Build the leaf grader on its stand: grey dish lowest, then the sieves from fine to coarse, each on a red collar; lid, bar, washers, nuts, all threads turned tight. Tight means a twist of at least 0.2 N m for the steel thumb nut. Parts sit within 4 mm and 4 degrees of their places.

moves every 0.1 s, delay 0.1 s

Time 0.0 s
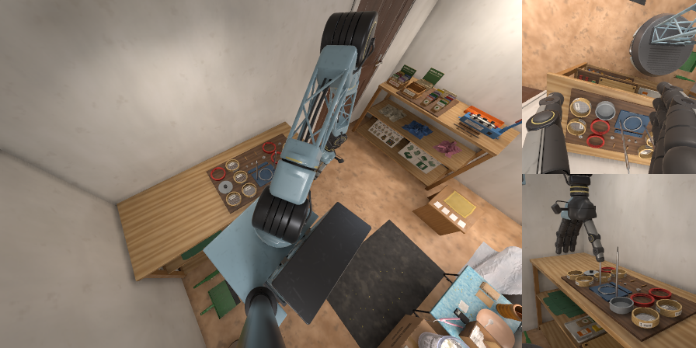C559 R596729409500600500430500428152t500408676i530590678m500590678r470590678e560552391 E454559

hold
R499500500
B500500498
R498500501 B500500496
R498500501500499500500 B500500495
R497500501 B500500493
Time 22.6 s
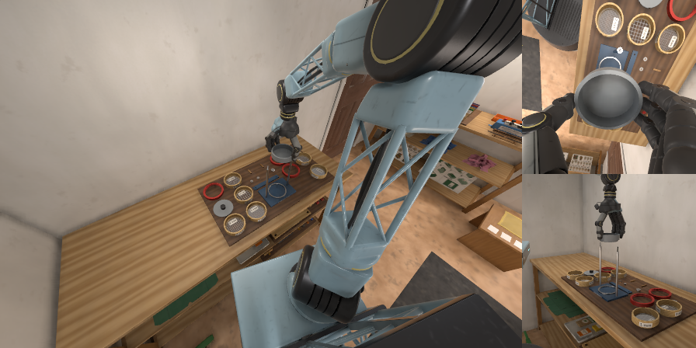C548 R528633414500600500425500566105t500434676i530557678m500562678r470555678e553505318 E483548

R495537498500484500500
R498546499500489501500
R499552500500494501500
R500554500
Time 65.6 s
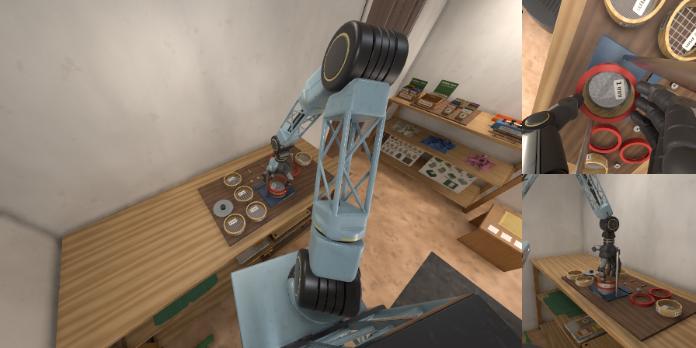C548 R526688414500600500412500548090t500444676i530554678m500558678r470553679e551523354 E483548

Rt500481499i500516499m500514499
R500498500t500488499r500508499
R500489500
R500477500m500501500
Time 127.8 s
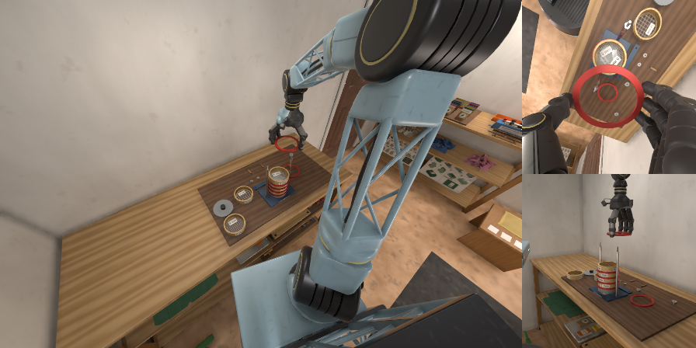C548 R532628425501600501413500550117t500427676i530562678m500568678r470559679e553507325 E483548

R484540473499498501500
R491550484
R496552492
R498550497500500500500e507513530
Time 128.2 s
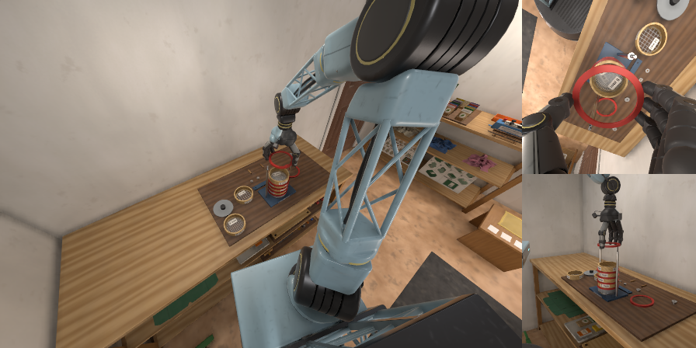C548 R526646414500600500412500548117t500427676i530562678m500568678r470559679e551507324 E483548

R500546500
R501535500
R500523499
R499510499
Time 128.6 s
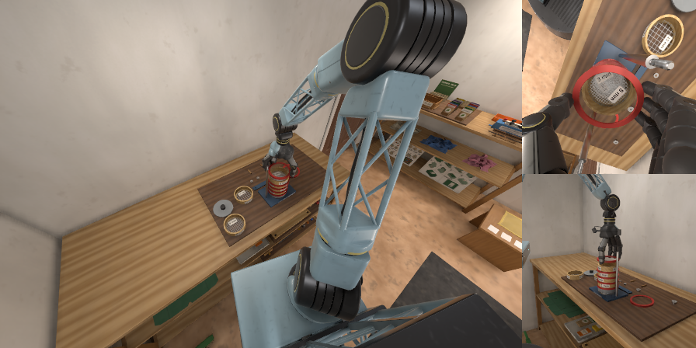C548 R526664414500600500412500548117t500427676i530562678m500568678r470559679e553513336 E483548

hold
hold
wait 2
R500504501
R500509501
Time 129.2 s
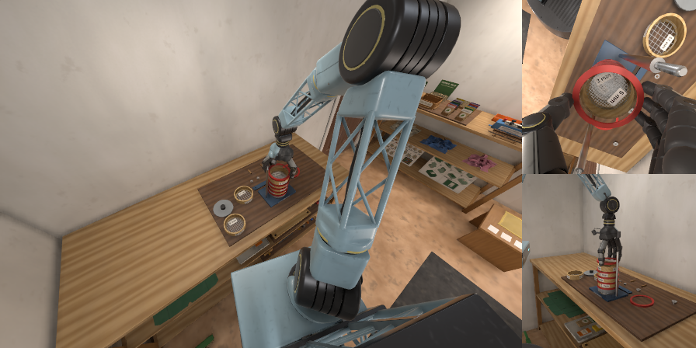C548 R526665414500600500412500548117t500427676i530562678m500568678r470559679e553513338 E483548

R500510501
R500508501
R500505500
R500504500
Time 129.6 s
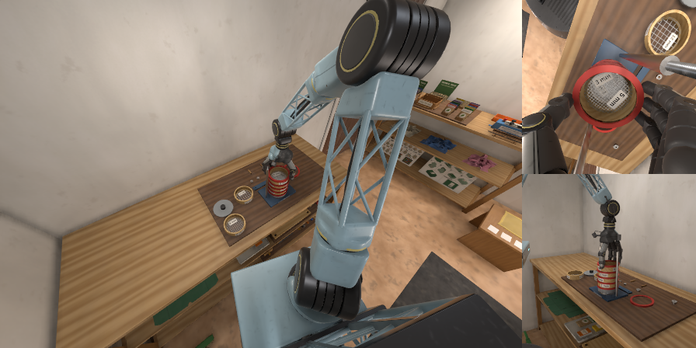C548 R526669414500600500412500548117t500427676i530562678m500568678r470559679e553515341 E483548

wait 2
R500501500t500509501i500495500m500494501r500497500
R500502500t500503500i500498500m500498500r500499500
Rt500499500i500501500m500501500r500501500
hold
Ri500501500m500501500r500501500
Rt500499500i500501500m500501500r500502500
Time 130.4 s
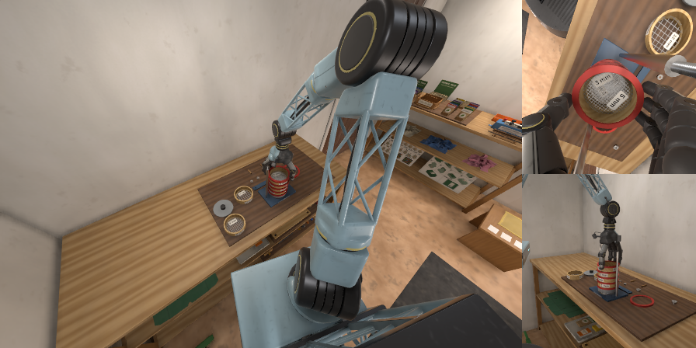C548 R526670414500600500412500548121t500425676i530564678m500569678r470560679e553515342 E483548

Rt500497500i500503500m500503500r500504500
R500498500t500495500i500509500m500506500r500509500
R500489500t500494500i500512500m500509500r500514500
R500478500500499500500t500495500i500511500m500508500r500514499
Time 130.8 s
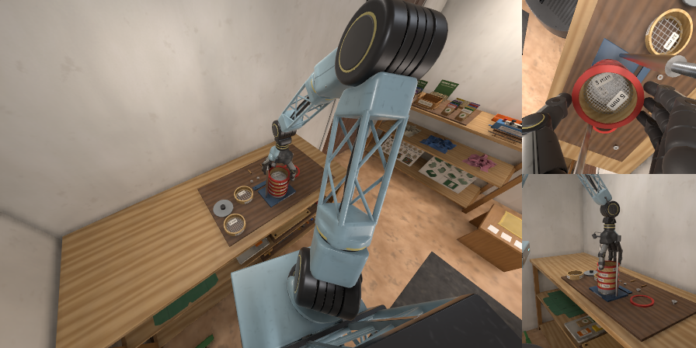C548 R526670414500600500412500548126t500422676i530567678m500572678r470564679e553515341 E483548

R500463499500496500500t500499500m500504500
R500452499500495500500
R497447497500494500500
R493448493499493500500
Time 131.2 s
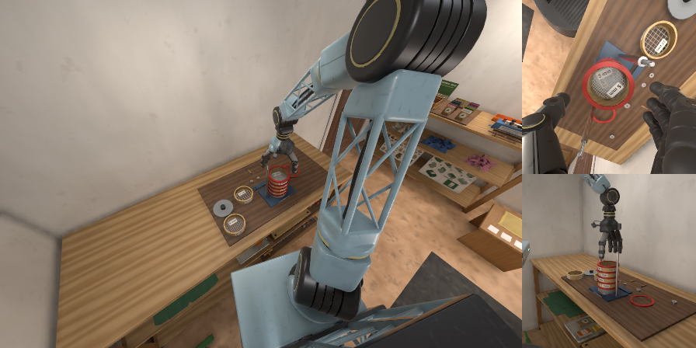C548 R526656414500600501410500544136t500419676i530577678m500579678r470577678e553510331 E483548

R484454486499493500500
R476463477499493500500
R468479469499492500500
R463495465499492500500
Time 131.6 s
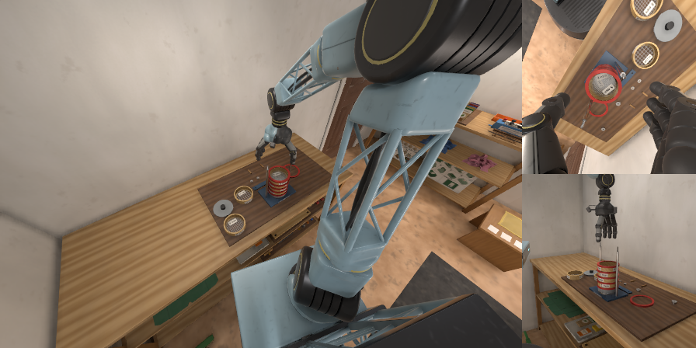C548 R518635406500600501406500533136t500419676i530578678m500579678r470578678e548504315 E483548

R462508464499493500500
R462515464500493500500
R463518465500493501500
R463519465499493501500
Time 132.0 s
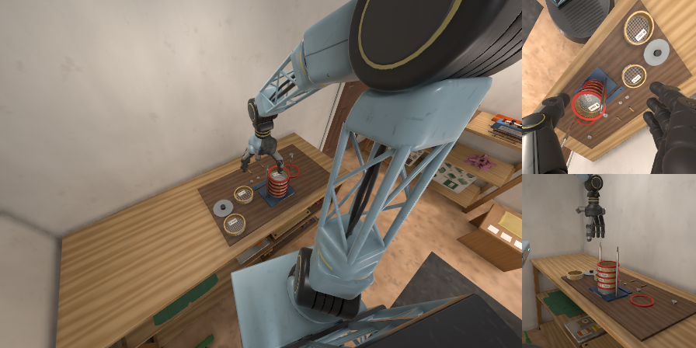C548 R502638391501600501402501522136t500419676i530578678m500579678r470578678e543501307 E483548

R464520465499493500500
R464521466500493500500
R464522466500493501500
R466525467500493501500e495504516
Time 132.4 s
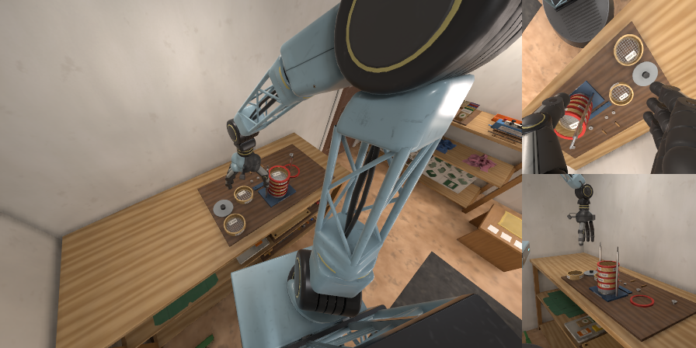C548 R486647375501600501401501511136t500419676i530578678m500579678r470578678e539501307 E483548

R469531470499493501500e493507525
R472536474499493501500e489510532
R476542478500492501500
R481547482500492500500
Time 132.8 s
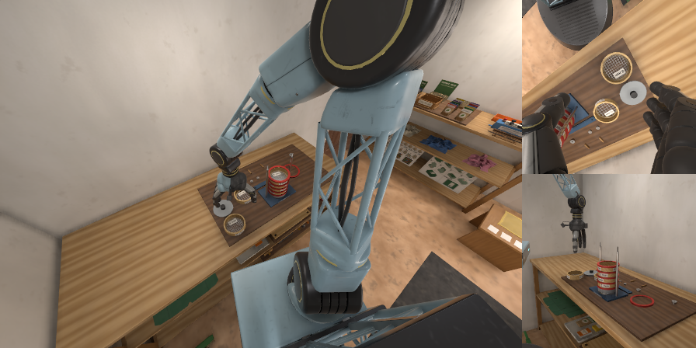C548 R473662363501600500400501501136t500419676i530578678m500579678r470578678e535504316 E483548

R487550487500493500500
R492552492500493501500
R497550496500494501500
R499545499501495501500
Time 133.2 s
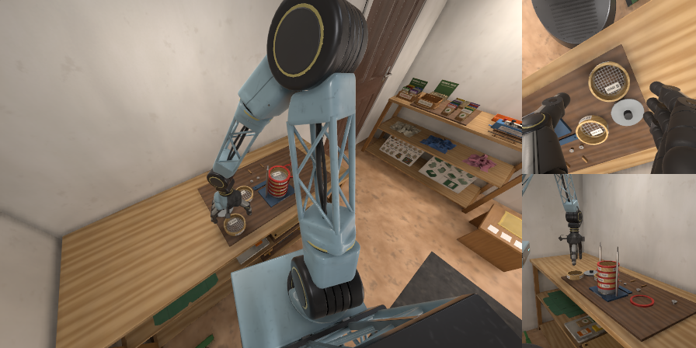C548 R468684357500600499401500489136t500419676i530578678m500579678r470578678e524513335 E483548

R500534500501497500500
R501521500
R501510501
hold
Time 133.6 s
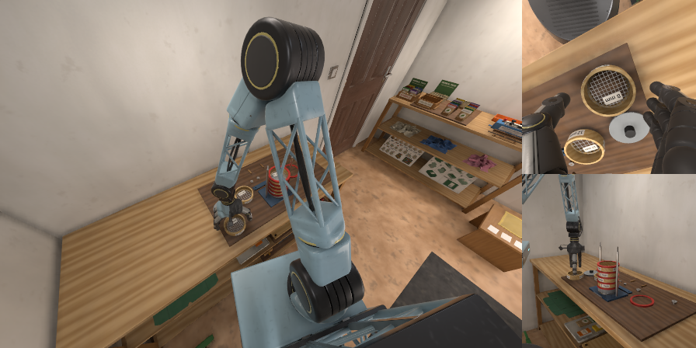C548 R468697357501600500401500486136t500419676i530578678m500579678r470578678e512521345 E483548

hold
hold
R501506500t500504500i500498500m500498500r500497500
R501513499i500499500m500499500r500499500
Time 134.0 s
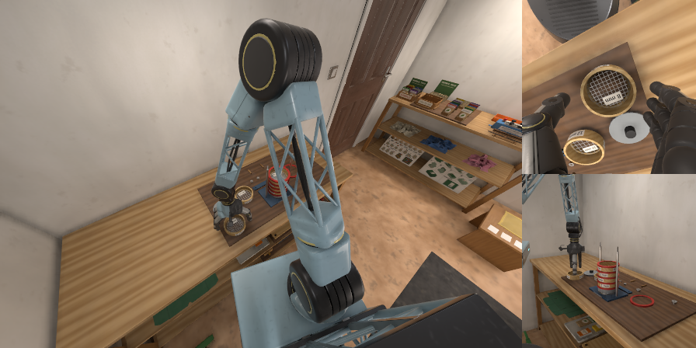C548 R467697357500600500401500486136t500419676i530578678m500579678r470578678e511522345 E483548

R501517499t500505501i500498501m500498501r500497501
R501516500t500500501i500499500m500498500r500498500
R500512500m500499500r500499500
R500508500t500503501i500498500m500497500r500497500
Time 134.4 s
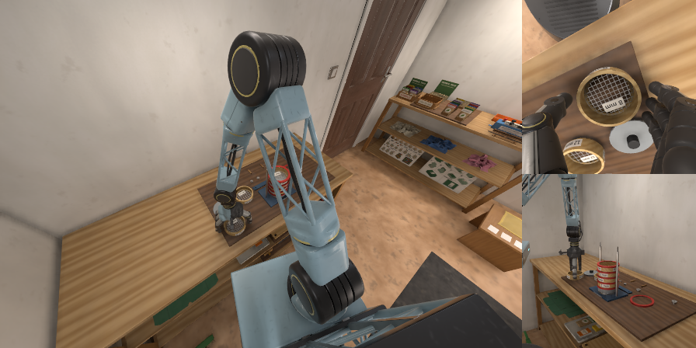C548 R468704357500600500401500486130t500423676i530576678m500576678r470575678e505525347 E483548

R500504500t500508501i500496501m500496501r500496501
Rt500502499i500498500m500498500r500499500
Rt500501500m500499500r500498500
Rt500497499i500501499r500501499
Ri500500499r500499500
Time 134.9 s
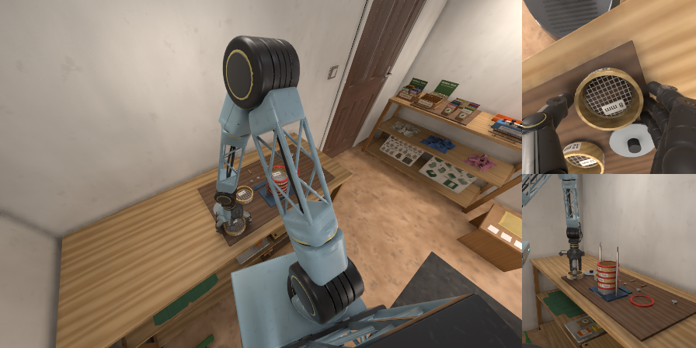C548 R468706357500600500401500486125t500425676i530573678m500573678r470572678e502527348 E483548

Rt500503500i500496500m500496500r500496500
Rt500507500i500492500m500492500r500492500
Rt500510500i500490500m500490500r500490500
Rt500510500i500489500m500489500r500489500
Rt500508500i500489500m500489500r500489500
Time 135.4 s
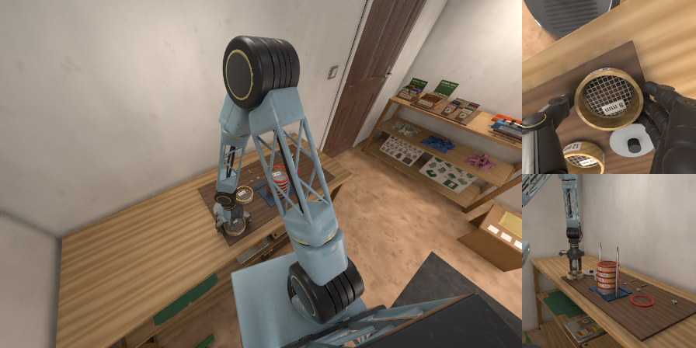C548 R468706357500600500401500486110t500432676i530565678m500565678r470564678e502527348 E483548

Rt500495500i500500501m500501500r500500501
Rt500498500i500501500m500499500r500502500
Rt500502501i500501500m500498500r500502500
Rt500509500i500494499m500493500r500495499
R500498500t500510500i500494500m500492500r500493500
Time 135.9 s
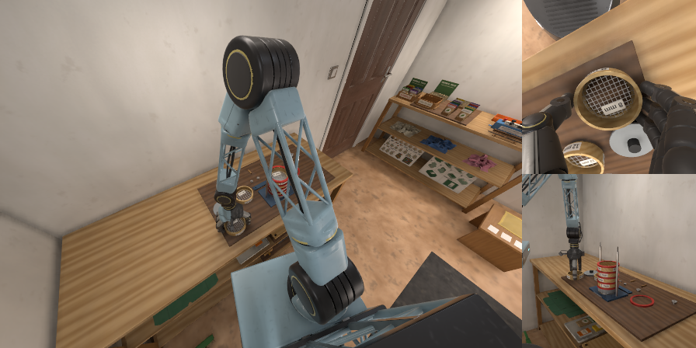C548 R468706357500600500401500486110t500431676i530561678m500564678r470560678e502527348 E483548

R500491500t500509500i500494500m500491500
R500482500t500509500i500495500m500490500r500495500
R500469500500502501500m500490500r500497500
R500458500500504500500
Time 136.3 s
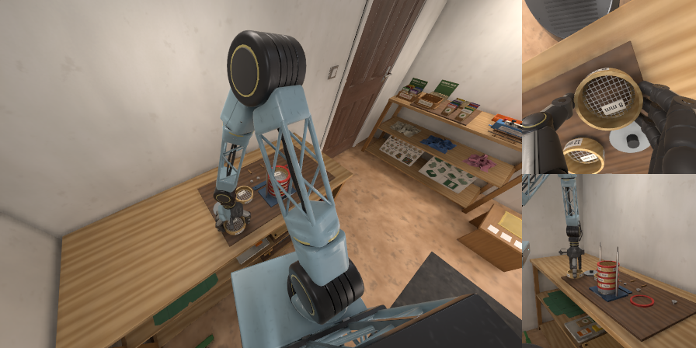C548 R468702357500600500401500486106t500433676i530557678m500563678r470555678e506524346 E483548

R501450500500505500500
R500447499499506500500
R500445499499506500500
R500445500499506500500
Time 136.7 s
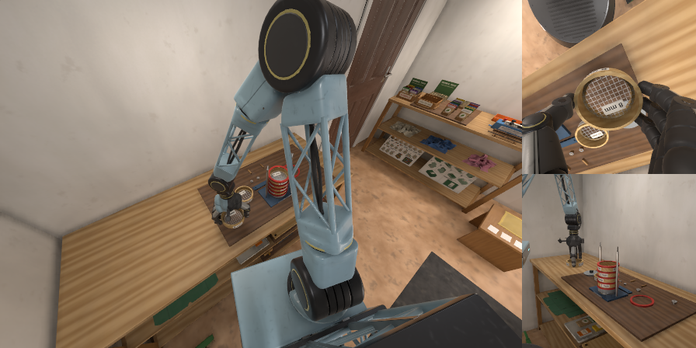C548 R468681357500600501400500493106t500433676i530557678m500562678r470555678e522513334 E483548

R500444500499506500500
R500445501499506500500
R504446504499507500500
R509449510499507500500
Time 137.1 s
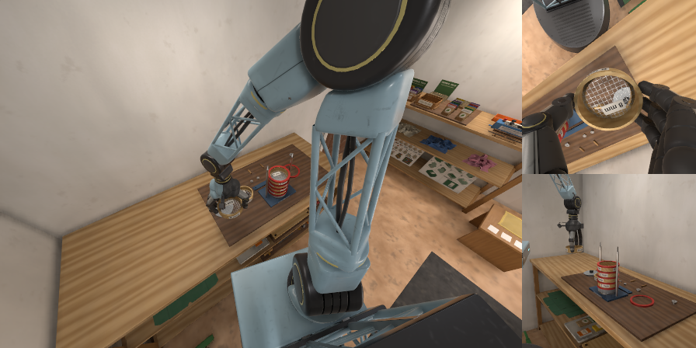C548 R468658357500600501400500502106t500433676i530557678m500562678r470555678e533503313 E483548

R520458520499506500500
R530468529499506500500
R536479535500507500500
R538486537500507499500
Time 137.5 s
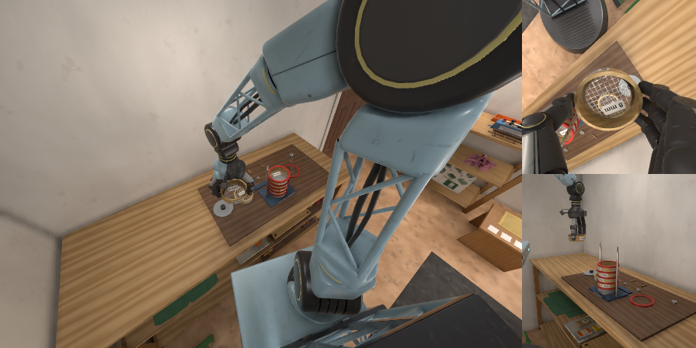C548 R476639365500600500401500512106t500433676i530557678m500562678r470555678e536500296 E483548

R539489538500506499500
R540490539500506499500
R540490538500506499500
R539490537500506500500
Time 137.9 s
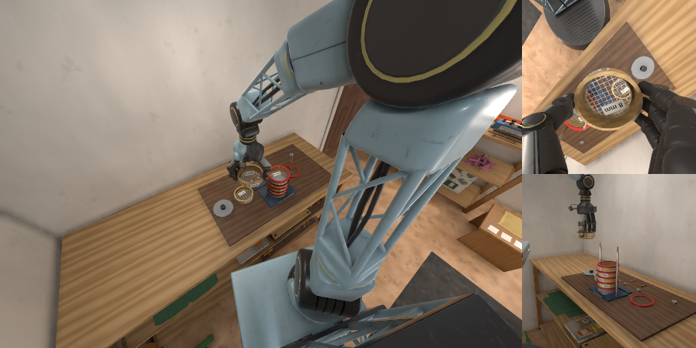C548 R493634381500600500402500522106t500433676i530557678m500562678r470555678e539500298 E483548

R539490537501507500500
R540489537501507499500
R539491537500506499500e514505520
R538495537500506499500e516506523
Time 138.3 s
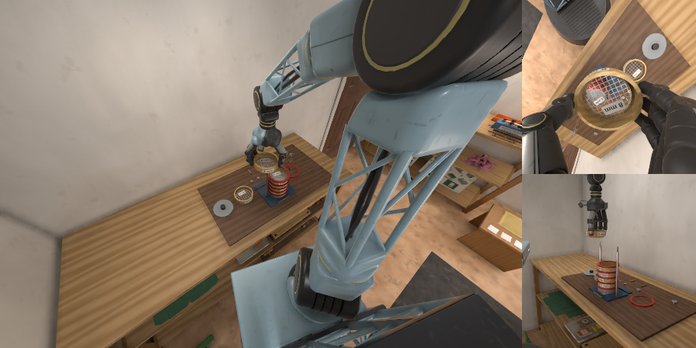C548 R509629398499600500405500531106t500433676i530557678m500562678r470555678e543501305 E483548

R535508533501506499500
R527522527501506500500
R516538516501506500500
R507549508501506499500
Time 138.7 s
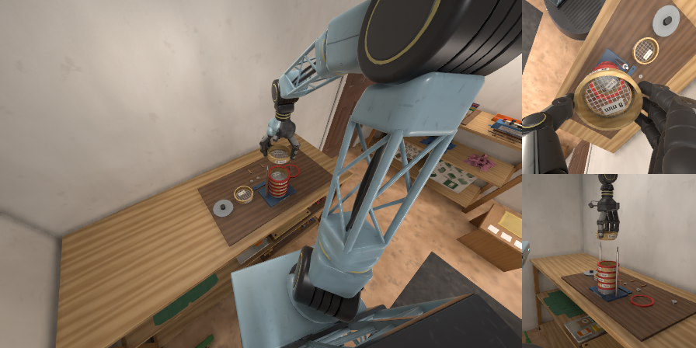C548 R523631411500600500408500538106t500433676i530557678m500562678r470555678e550504317 E483548

R501552501501505499500
R499549499501504499500
R499536499501503500500
R499523499
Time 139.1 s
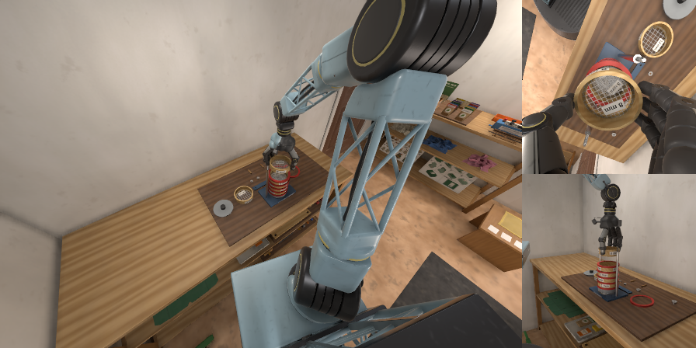C548 R526654414500600500412500547106t500433676i530557678m500562678r470555678e552510330 E483548

R499511499
R499504499500500500500
hold
hold
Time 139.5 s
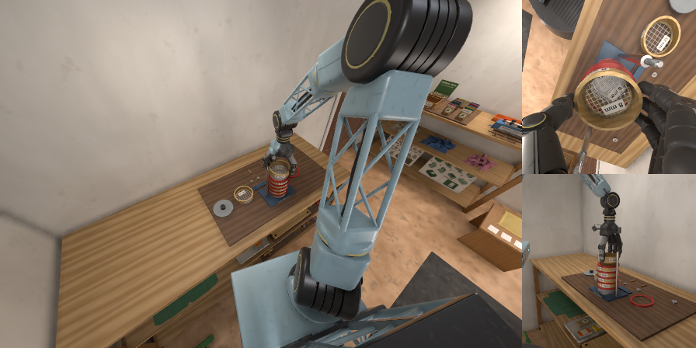C548 R526660414500600500412500548106t500433676i530557678m500562678r470555678e552512334 E483548

R500504499
R500510499
R500512499
R500510500
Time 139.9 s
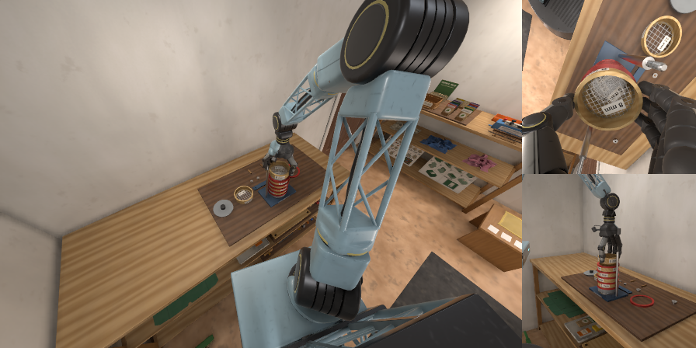C548 R526662414500600500412500548106t500433676i530557678m500562678r470555678e552512336 E483548

R500507500
R500504500
R500502500
hold
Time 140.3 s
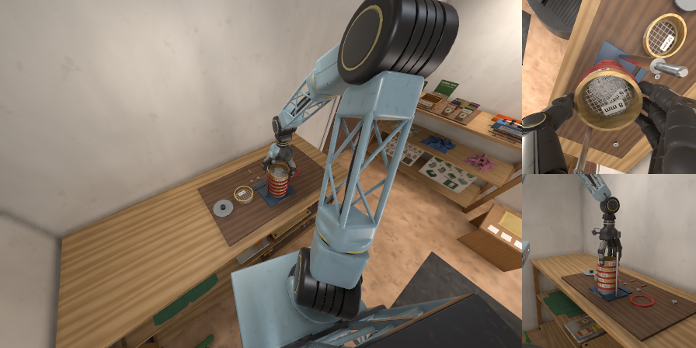C548 R526665414500600500412500548106t500433676i530557678m500562678r470555678e552513338 E483548

hold
R500502500t500505500i500498500m500495500r500499500
Rt500501500i500500501m500500501r500500501
Rt500499500i500501500m500501500r500501500
Ri500501500r500501500
Rt500499501i500501500m500501500r500501500
R500499500t500499500i500502500r500502500
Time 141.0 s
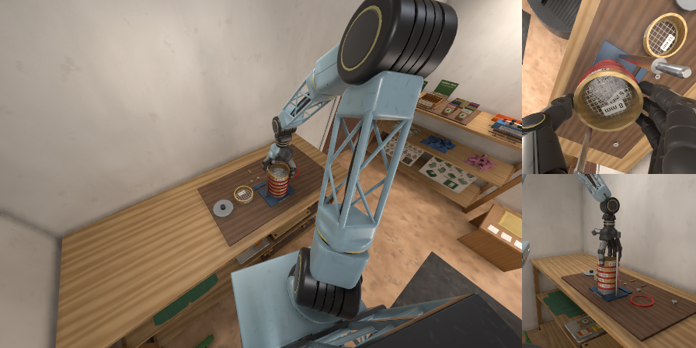C548 R526666414500600500412500548109t500432675i530558678m500564678r470556678e552513338 E483548

R500490500t500495500i500505500m500505500r500505500
R500479501t500494500i500511500m500507500r500512500
R502464504t500493500i500512500m500509500r500514500
R505454508t500497500m500505500
